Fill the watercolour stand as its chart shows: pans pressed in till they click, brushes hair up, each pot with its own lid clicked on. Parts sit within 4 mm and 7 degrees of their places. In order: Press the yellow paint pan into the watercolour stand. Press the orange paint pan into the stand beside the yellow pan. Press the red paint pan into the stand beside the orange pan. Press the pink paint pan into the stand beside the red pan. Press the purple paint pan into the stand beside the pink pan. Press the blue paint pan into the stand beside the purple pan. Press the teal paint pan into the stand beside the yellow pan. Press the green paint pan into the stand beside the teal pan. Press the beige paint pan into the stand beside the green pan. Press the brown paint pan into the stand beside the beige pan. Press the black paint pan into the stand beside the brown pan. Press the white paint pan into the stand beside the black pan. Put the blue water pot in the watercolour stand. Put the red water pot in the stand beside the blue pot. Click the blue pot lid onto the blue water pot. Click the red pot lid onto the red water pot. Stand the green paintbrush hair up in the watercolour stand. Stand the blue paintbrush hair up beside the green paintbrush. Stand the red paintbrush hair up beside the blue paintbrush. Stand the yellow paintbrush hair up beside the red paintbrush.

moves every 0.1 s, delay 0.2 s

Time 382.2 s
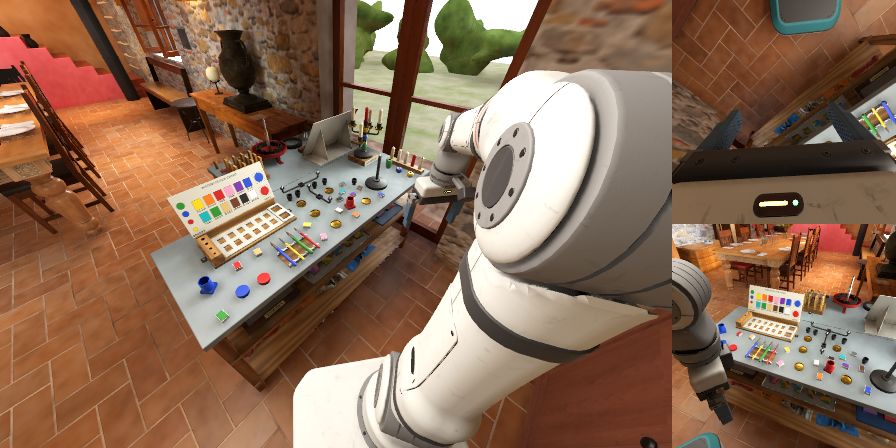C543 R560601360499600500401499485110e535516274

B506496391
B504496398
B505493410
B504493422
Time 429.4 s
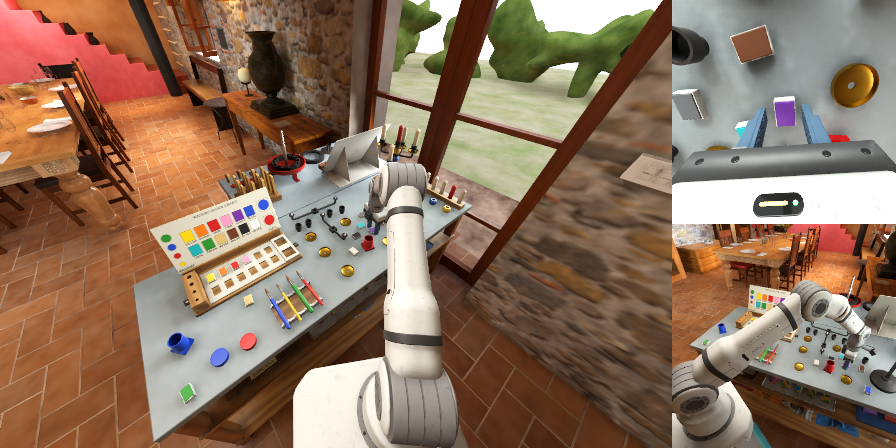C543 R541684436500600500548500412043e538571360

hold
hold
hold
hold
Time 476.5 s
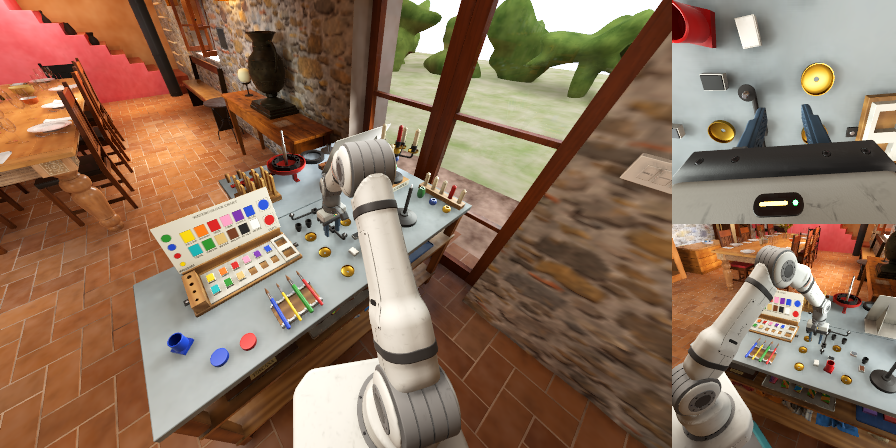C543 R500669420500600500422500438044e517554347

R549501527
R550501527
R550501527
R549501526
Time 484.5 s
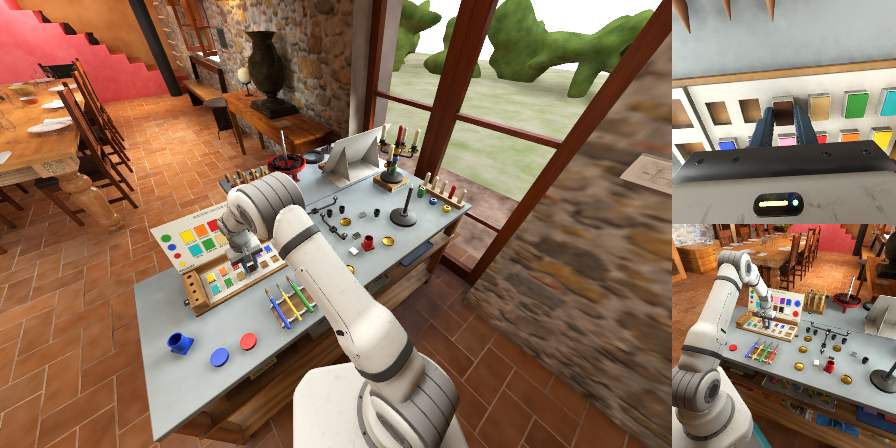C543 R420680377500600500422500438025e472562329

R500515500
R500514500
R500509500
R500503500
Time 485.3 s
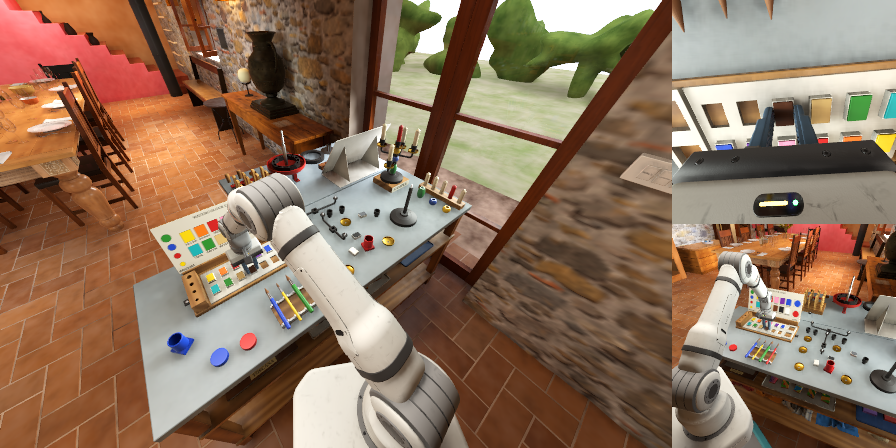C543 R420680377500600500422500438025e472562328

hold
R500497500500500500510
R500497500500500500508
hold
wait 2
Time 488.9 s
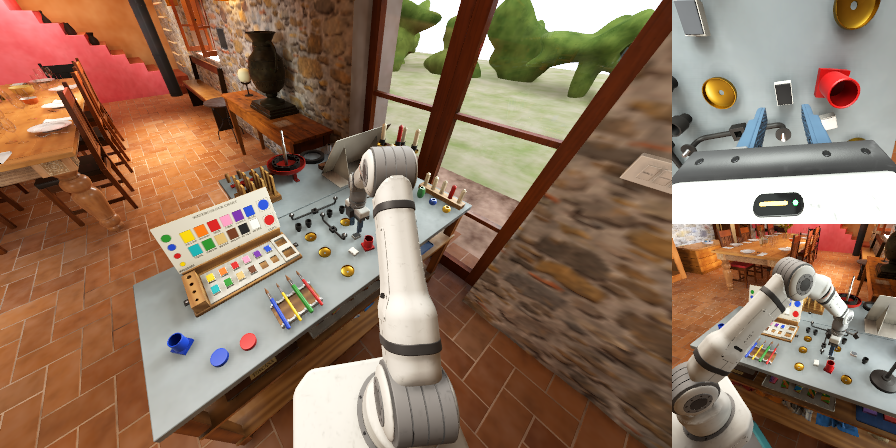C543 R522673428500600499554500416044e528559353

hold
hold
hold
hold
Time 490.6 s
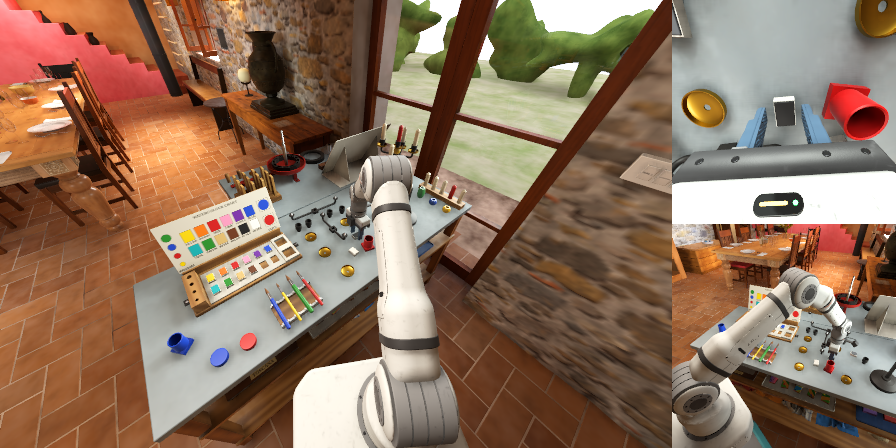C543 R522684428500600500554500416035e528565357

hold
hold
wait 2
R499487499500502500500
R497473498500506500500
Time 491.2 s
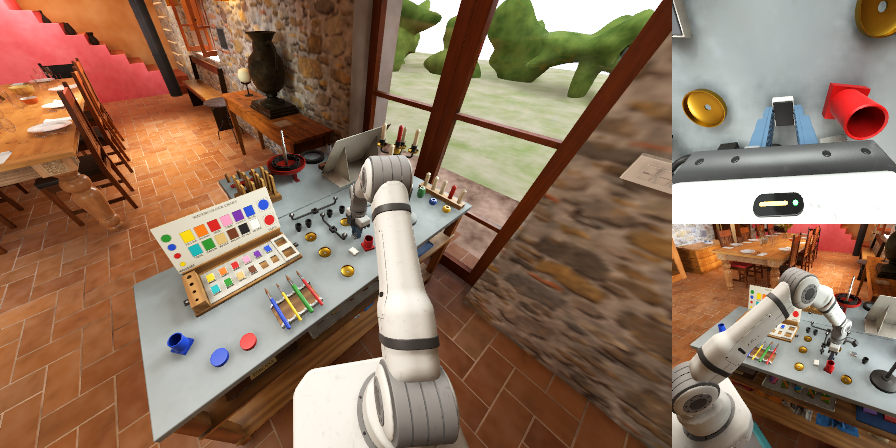C543 R522684428500600500554500416025e528565357

R491459496500511500500
R483456492500516500500
R472460487500519500500
R464467483500520500500
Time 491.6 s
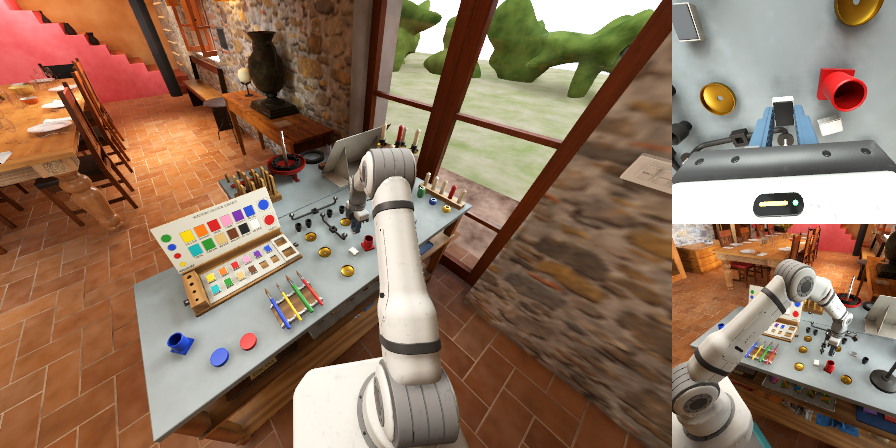C543 R518670426500600500542501409025e526557351

R458477481500519500500
R454486479499519500500
R452495478499519500500
R451500478500519500500
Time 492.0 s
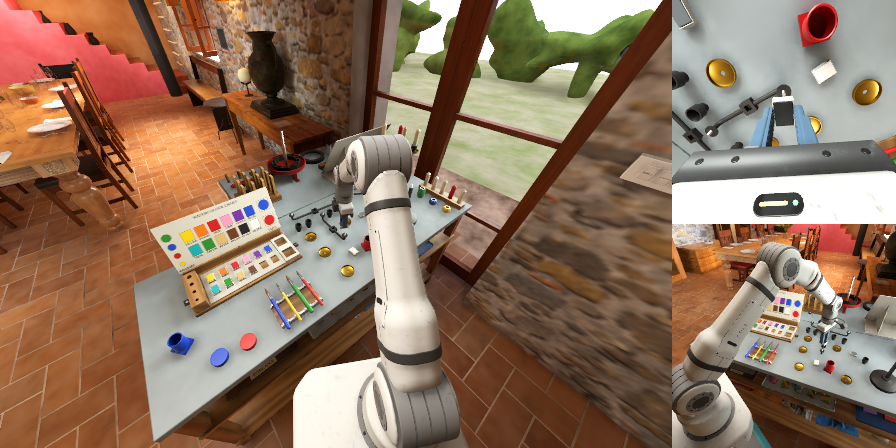C543 R502659419500600500515500401025e518549343

R452504478500519501500
R452505478500519501500
R452507478500520501500
R452508478500520500500
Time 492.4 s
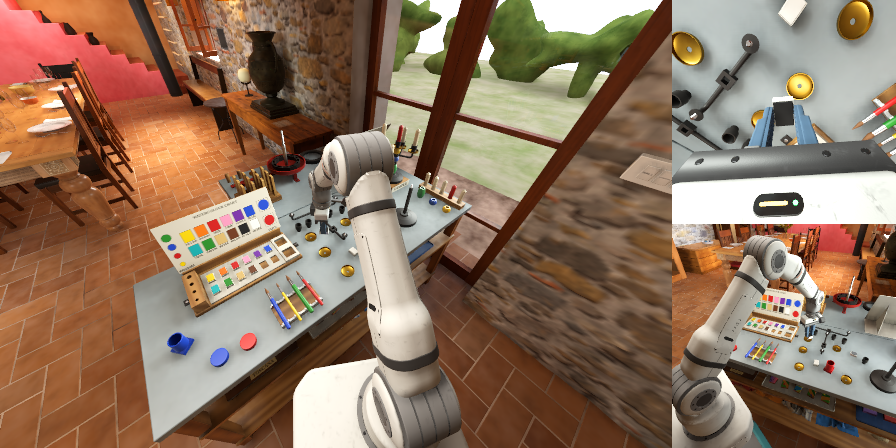C543 R482660409500600500488500401025e509547339

R452508478500519500500
R452508479500519500500
R452508479500519501500
R452508478500519501500
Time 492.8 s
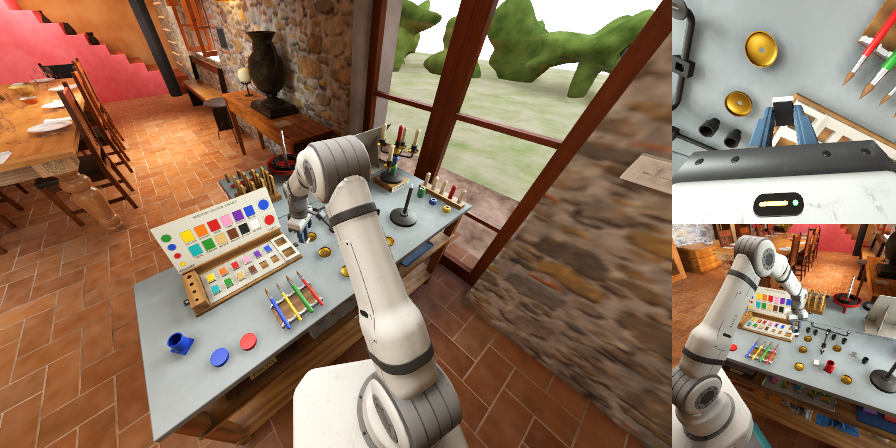C543 R465663401501600500465500406025e501548336

R452508478500519501500
R452508478500520500500
R452510479500520500500
R455512480500518501500
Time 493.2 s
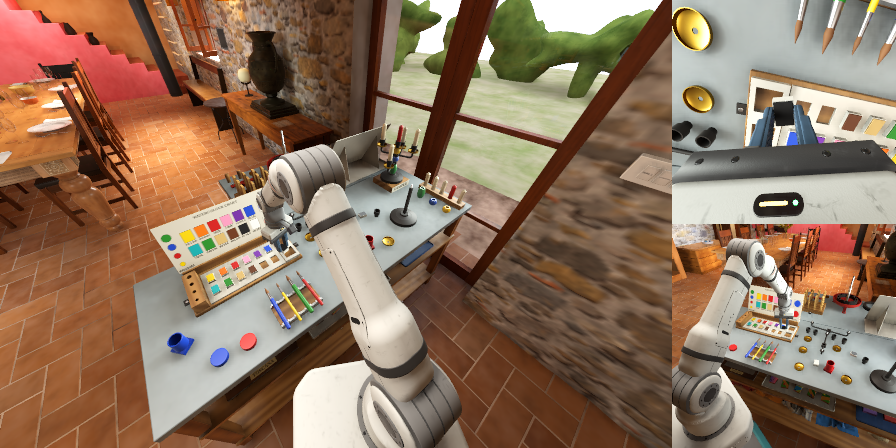C543 R443667391501600500438500422025e488552332

R467513485500514501500
R482512491500510501500
R493508497
R498503499
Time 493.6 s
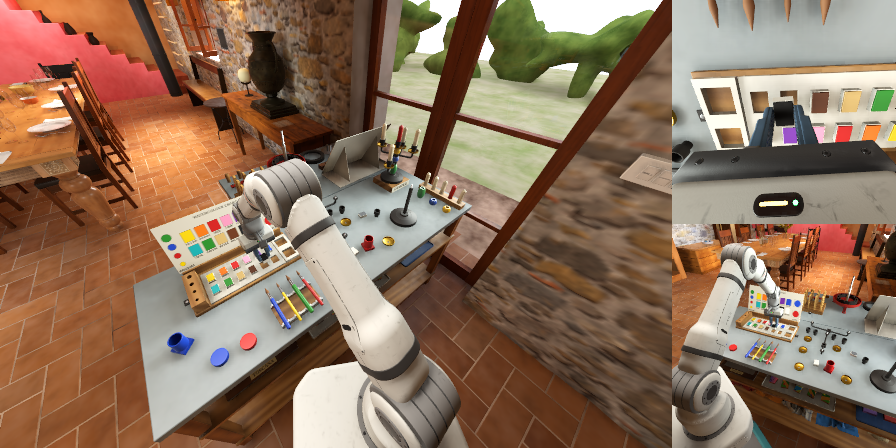C543 R429672384500600500423500437025e479557330

R500499500500500500500
R500499500
R500500500
R500505500
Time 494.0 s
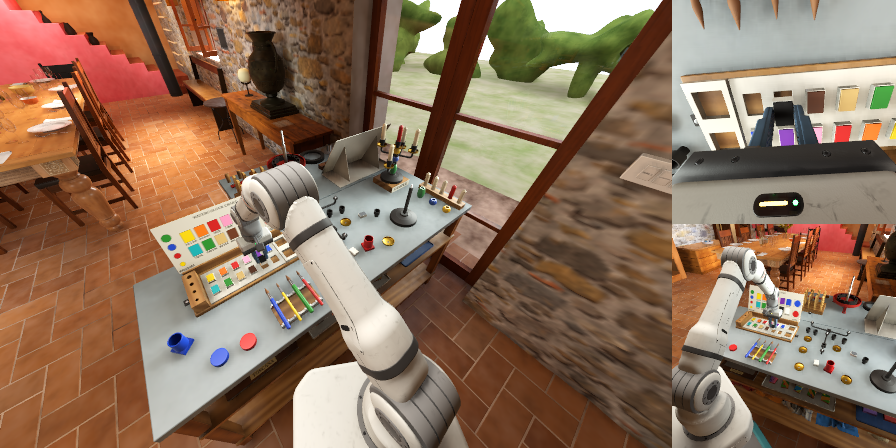C543 R428673384500600500422500438025e479557330

R501510500
R501513500
R500513500
R500512500
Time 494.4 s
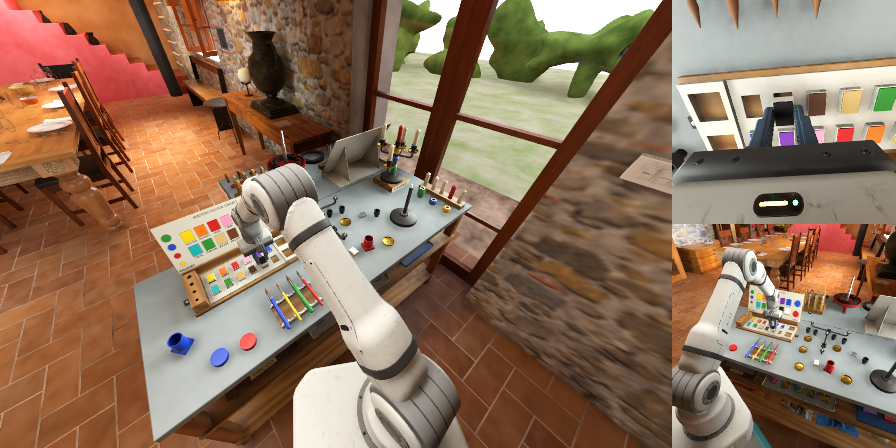C543 R429677384500600500422500438025e478559331

R500512500
R500512500
R500514500
R500515500
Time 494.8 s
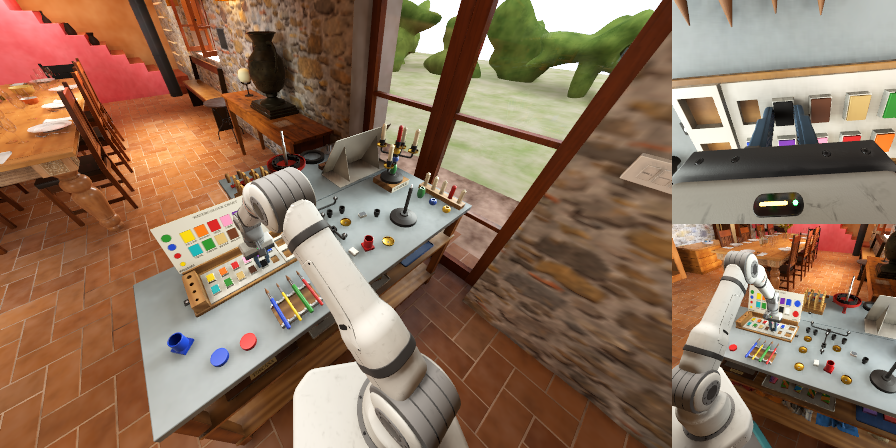C543 R428680385500600500422500438025e477561333

R500514500
R500509500
R500503500
R500500500
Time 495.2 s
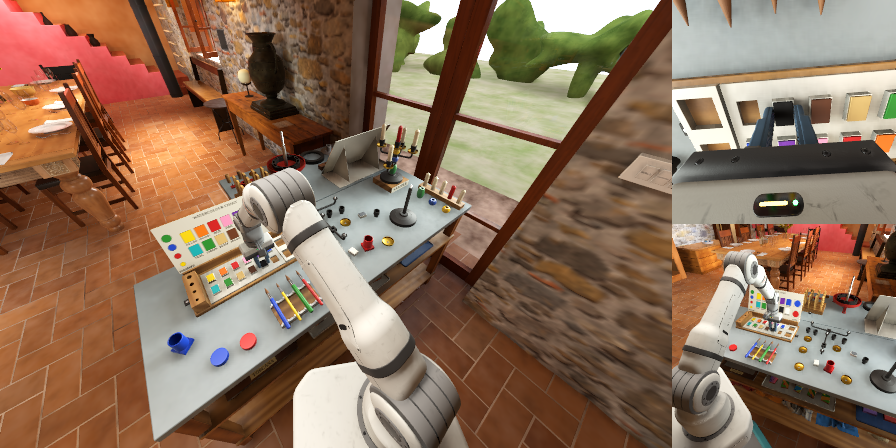C543 R428680385500600500422500438025e477561333

R500497500
hold
hold
R500497500500501500510
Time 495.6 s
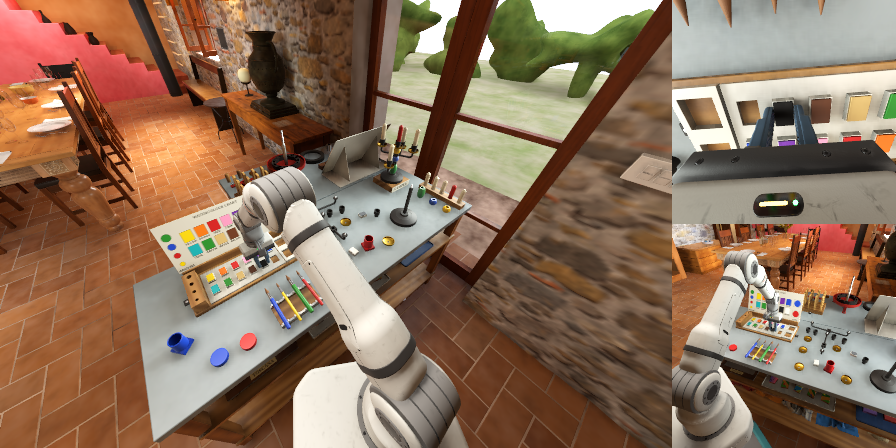C543 R429680384500600500422500438025e477561332

R500497500500501500508
hold
hold
hold
hold
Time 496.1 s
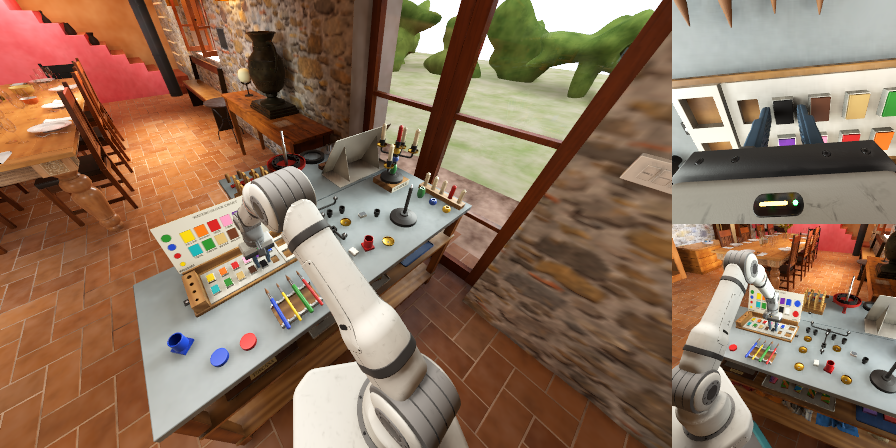C543 R428679384500600500421500438033e477560332

hold
R502487500
R507475501500499500500
R522471504
R538478508500499499511
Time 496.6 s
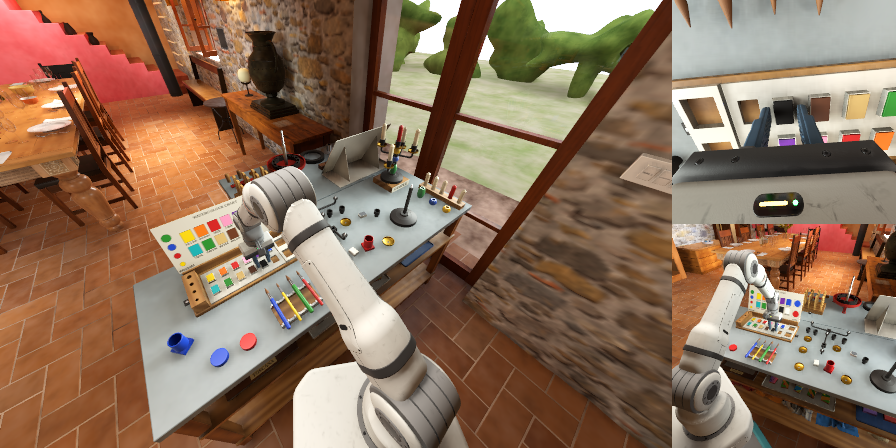C543 R429676384500600500421500438033e479557331

R548487511500499499500
R552494511500498500500
R553499510
R554501511500499500500
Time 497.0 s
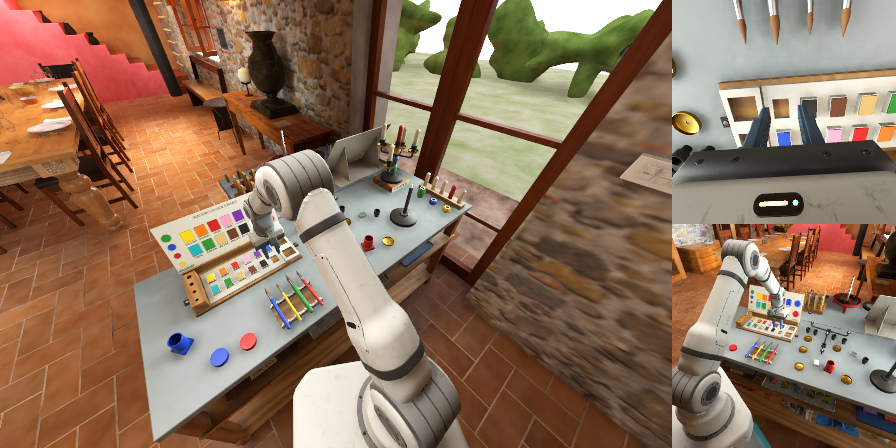C543 R444668388500600500422500437043e490549331

R553501511500498499500
R553501511
R553501511
R553501511500499500500
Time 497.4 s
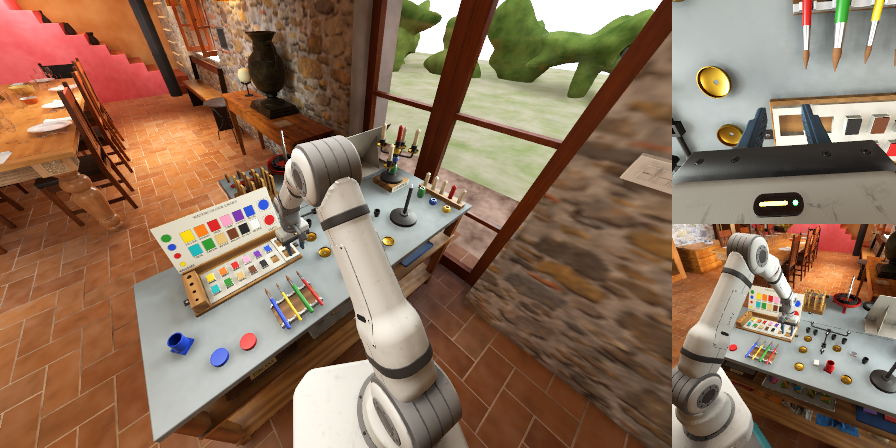C543 R466669393500600500424500435044e501546334

R553500511500498500500
R553501510
R553501511500499499500
R553501511500498499500
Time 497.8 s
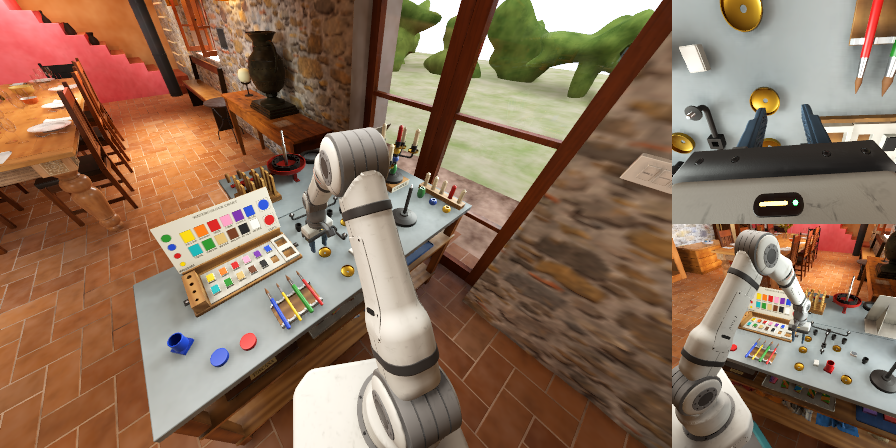C543 R488669398499600500425500433044e512544336

R553502511
R550505510500499500500
R537509508500499500500
R522510505
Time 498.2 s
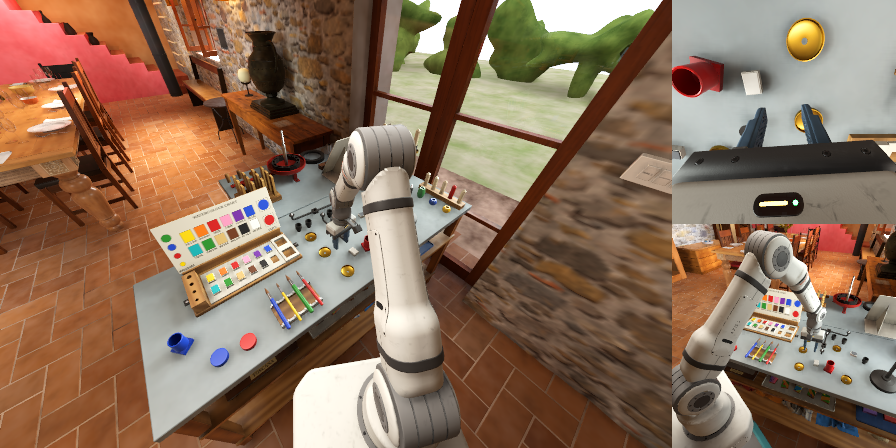C543 R507670402500600500427500432044e520544338

R509507502
hold
hold
hold
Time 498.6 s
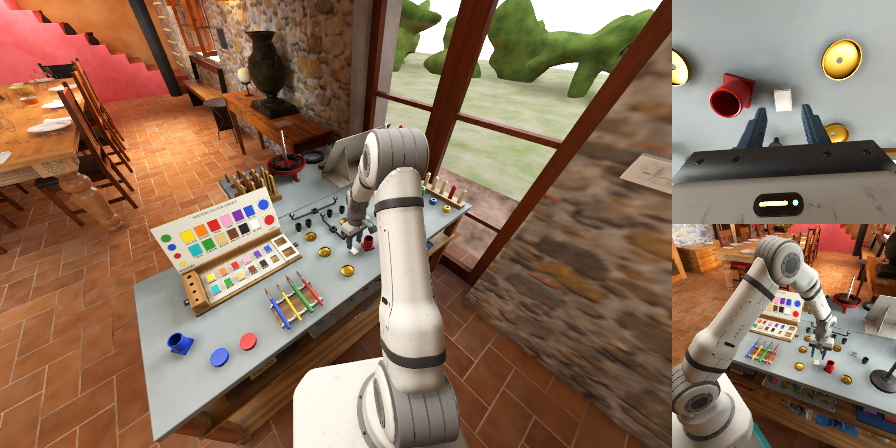C543 R518673404500600500427500431044e526546341

hold
R500506500
R500513500
R500520500
R500523500
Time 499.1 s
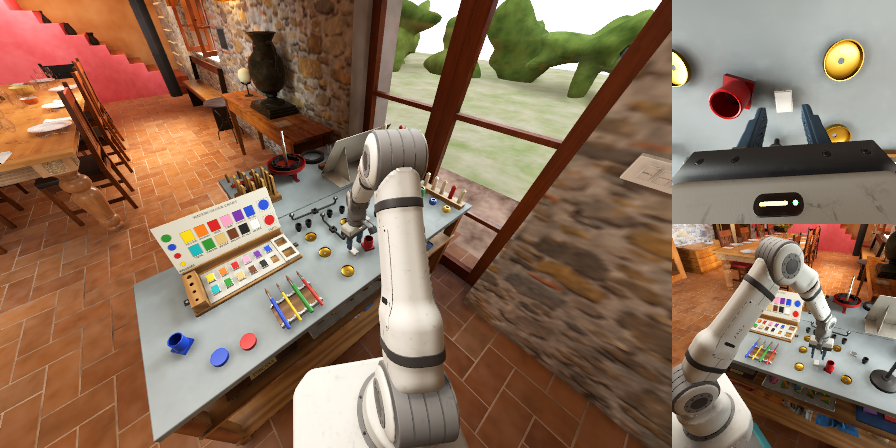C543 R518676405500600500427500431044e526547343

R500519500
R500513500
hold
R500502499
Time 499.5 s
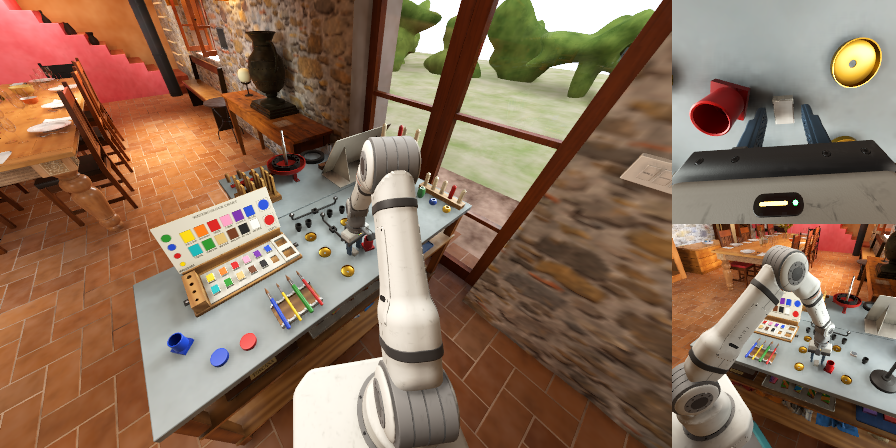C543 R518683404500600500427500431044e525552346

hold
R500500500500500500460
R500499500500500500460
R500499500500500500460
R500499500500500500467
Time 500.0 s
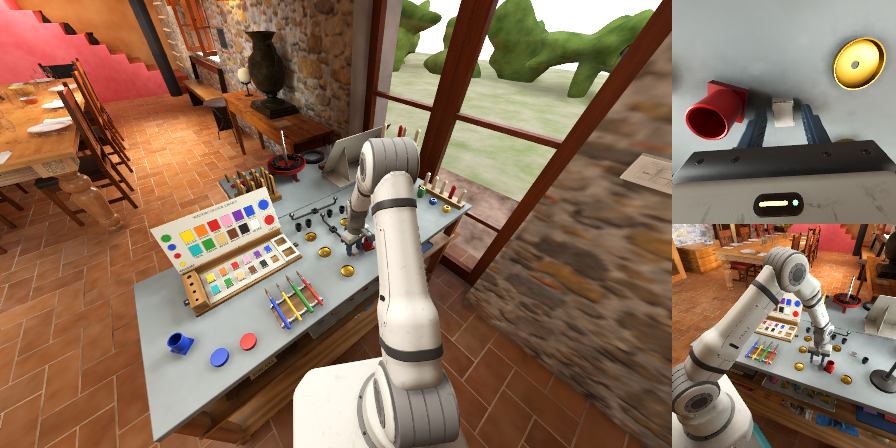C543 R518684405500600500427500431037e525552347

R500500500
hold
hold
hold
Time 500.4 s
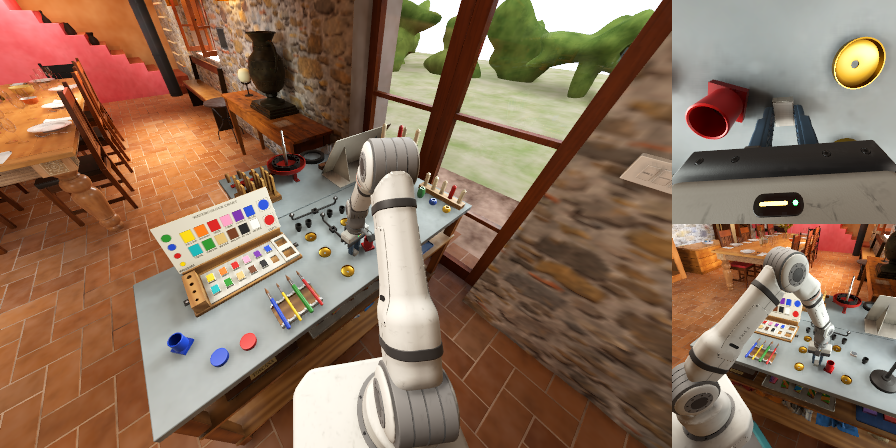C543 R518684405500600500427500431025e525552347

R500487500
R498474499500501500500
R490461498
R479458496500501500500
R466463495500501500500
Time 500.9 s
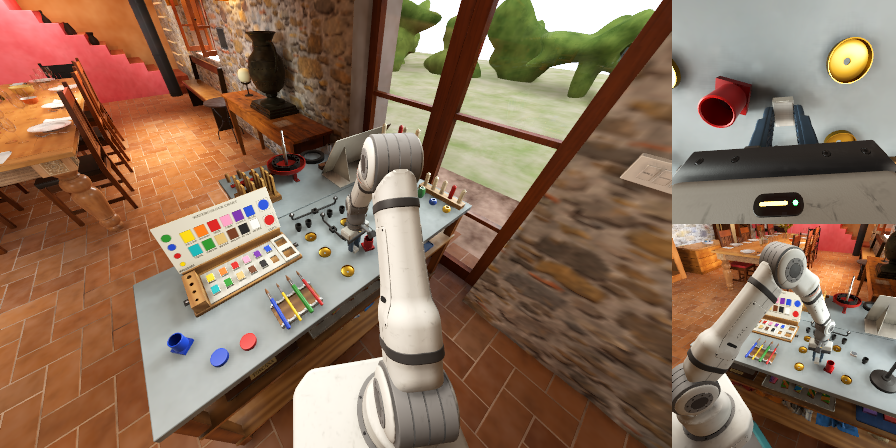C543 R516675404500600500427500432025e525547342

R457473494
R451484493499501500500
R449492493499502500500
R448498492
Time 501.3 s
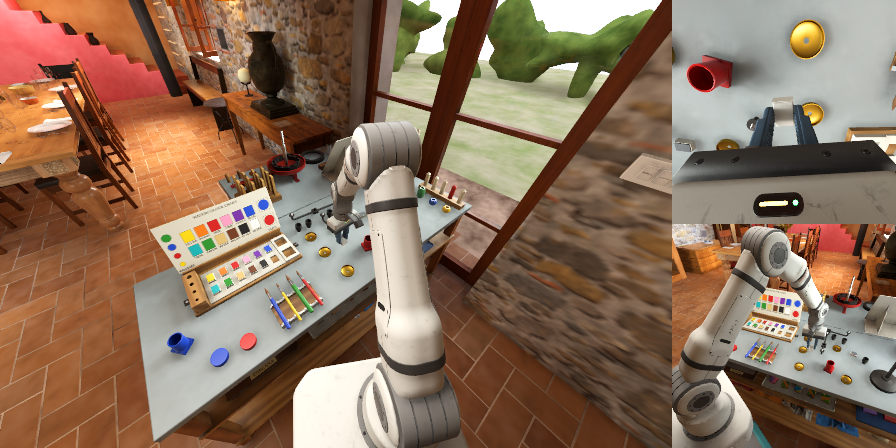C543 R500663402500600500426500433025e518541335

R447501492500501500500
R447502492500501500500
R447503492
R447503492500501501500
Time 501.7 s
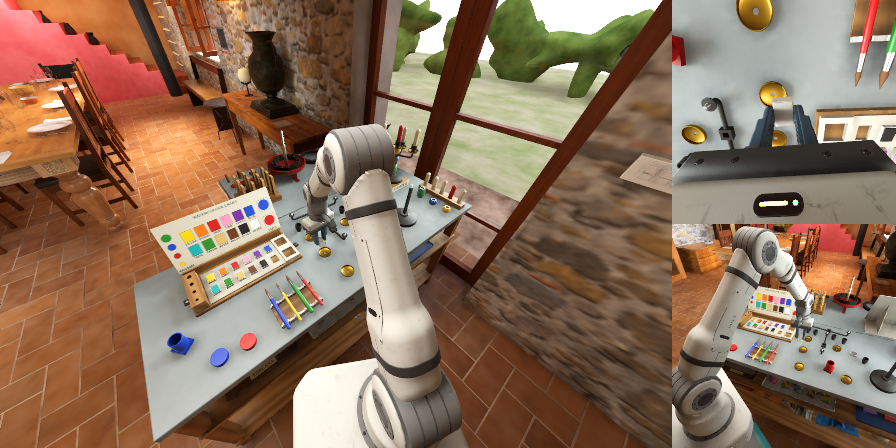C543 R479663398501600500424500435025e507543333

R447503492500502501500
R448505493
R448507493
R449512492500501500500
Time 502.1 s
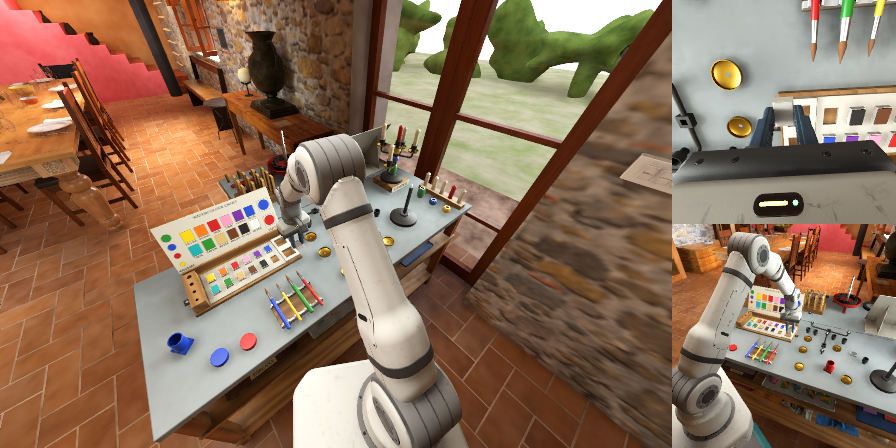C543 R457664395501600499423500436025e496548333

R454517493
R468519495500501501500
R484517498500501501500
R495510499
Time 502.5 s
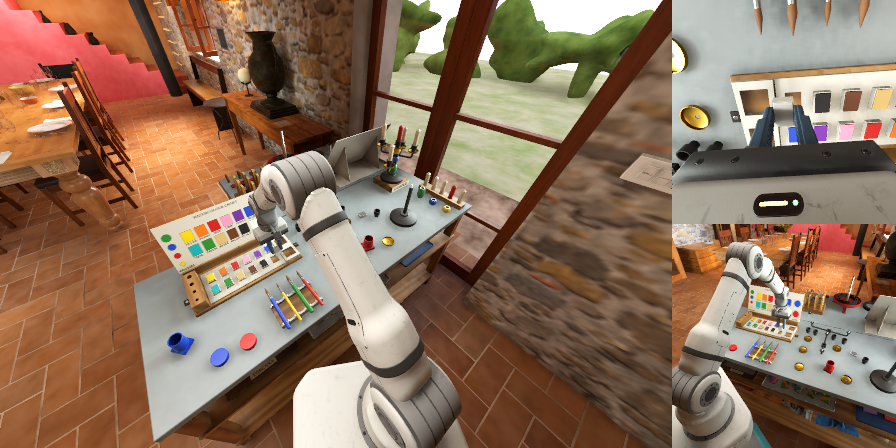C543 R439671391501600499422500437025e485556334

hold
hold
hold
hold
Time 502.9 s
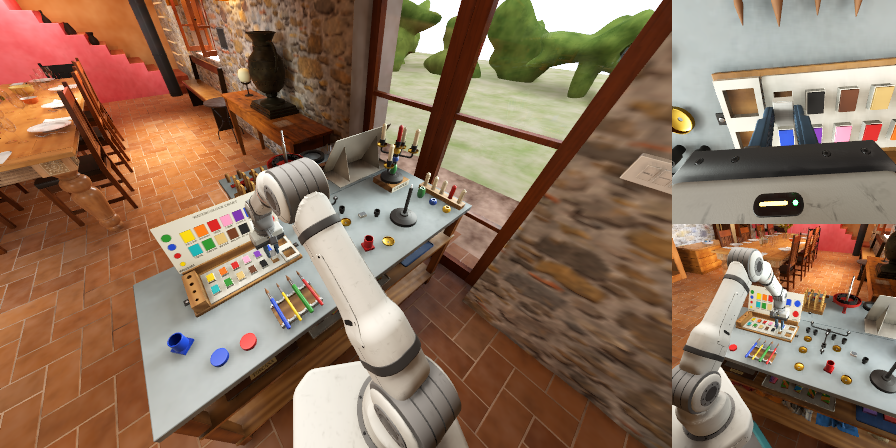C543 R437673391500600499422500437025e483557334

R500506501
R500511501
R500514500
R500512500
R500512500
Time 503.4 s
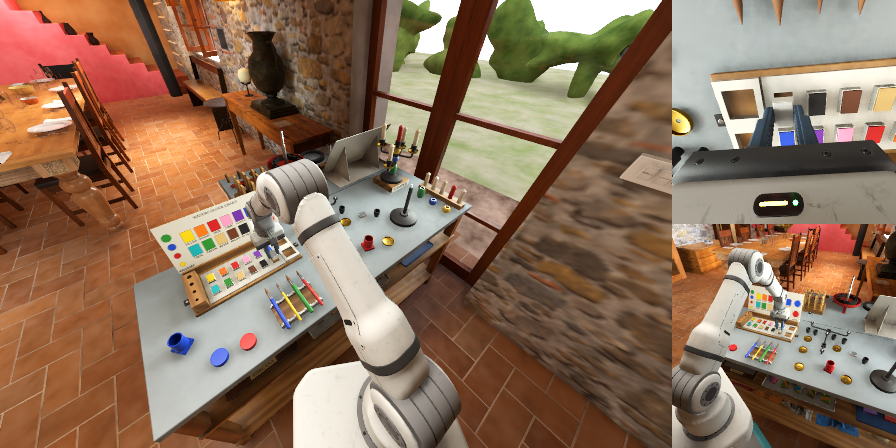C543 R438676391500600499422500437025e483559335

R500512500
R500514500
R500515500
hold
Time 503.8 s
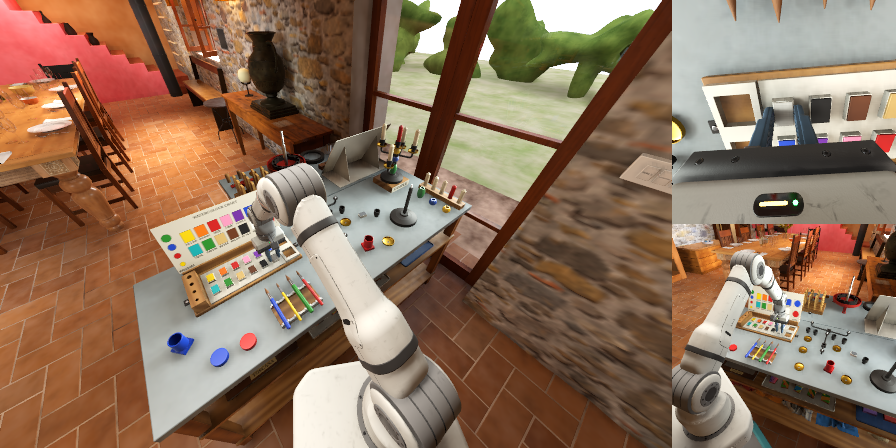C543 R437680392500600499422500437025e482561337

hold
R500509500
R500504500
R500501500
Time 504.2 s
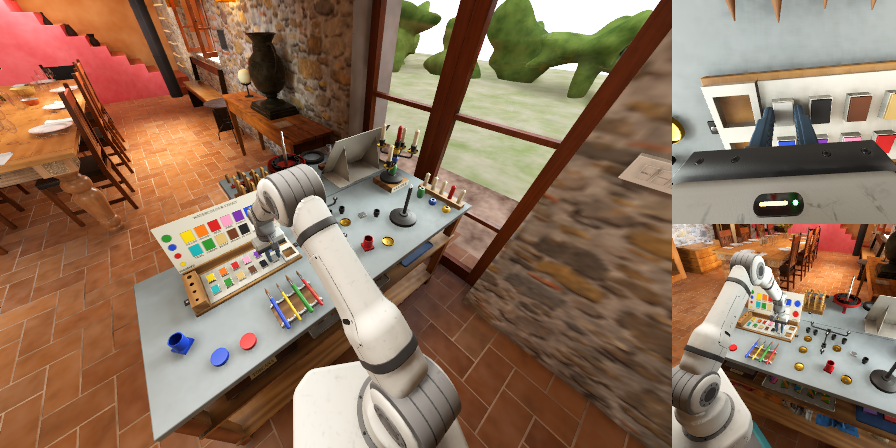C543 R437680392500600500422500438025e481562337

R500498500
hold
hold
R500490500
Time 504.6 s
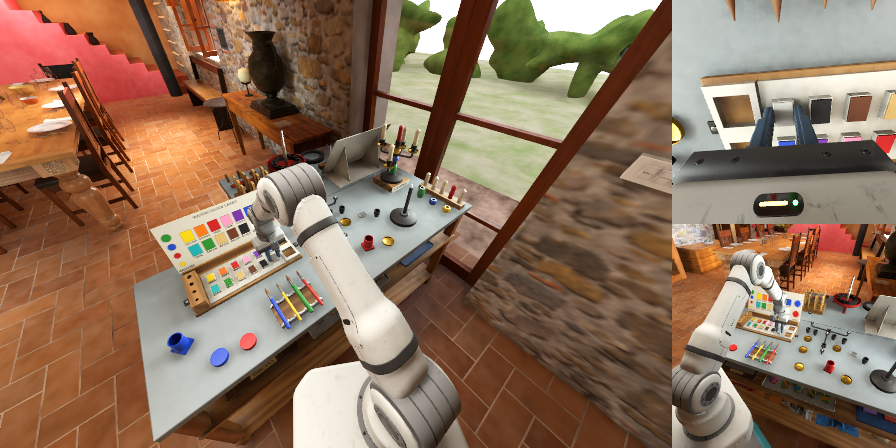C543 R438680391500600500422500438025e482561336

R500483500
R500479500
R501486500
hold
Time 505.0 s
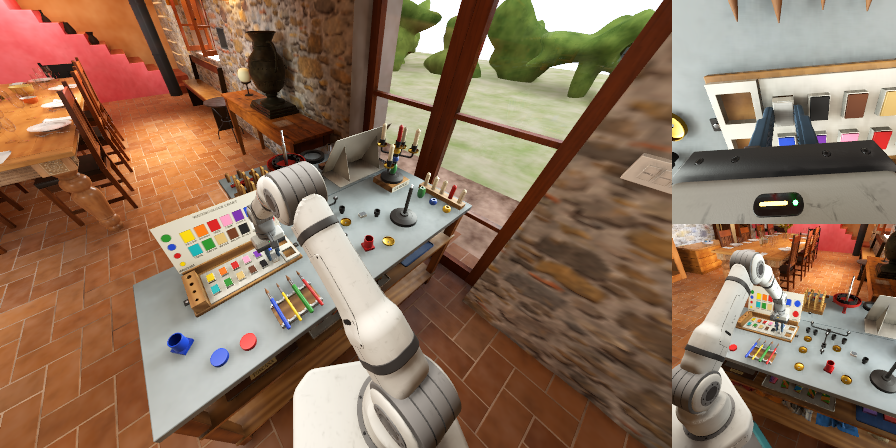C543 R437676391500600499422500437025e483558335

hold
hold
hold
R499505500
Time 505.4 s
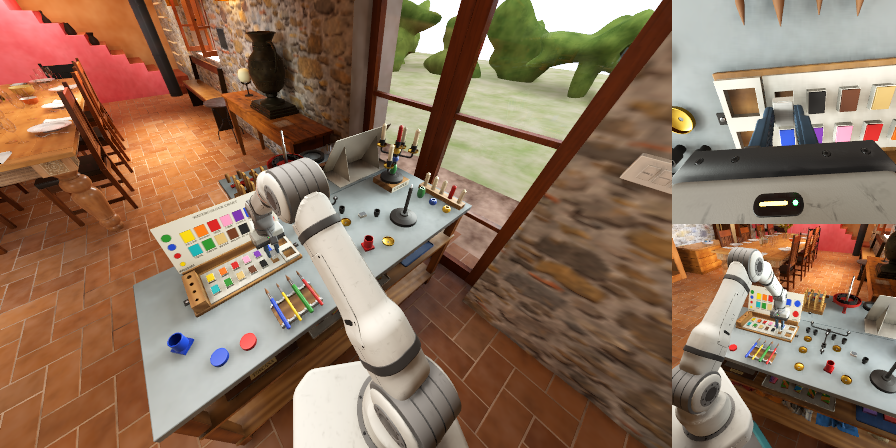C543 R438674391500600499422500437025e484557334

R499511499
R500514499
R500512500
R500511500
R500512500
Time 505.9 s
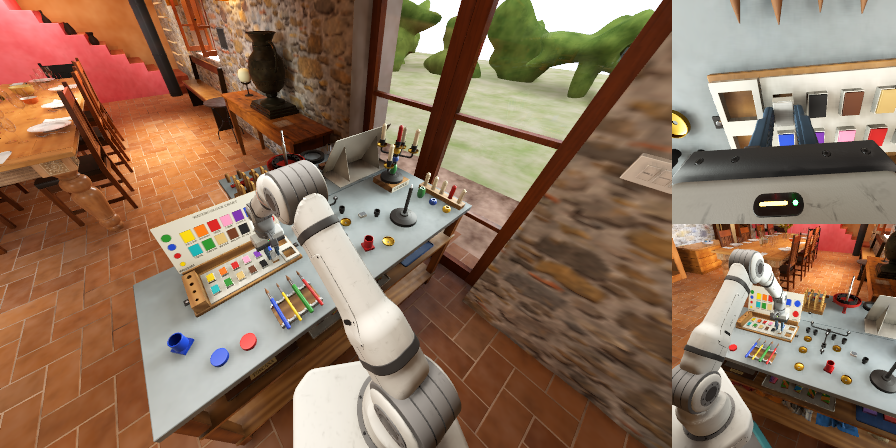C543 R438678391501600499422500437025e482560336

R500514500
R500514500
R500515500500501500500
R500514500
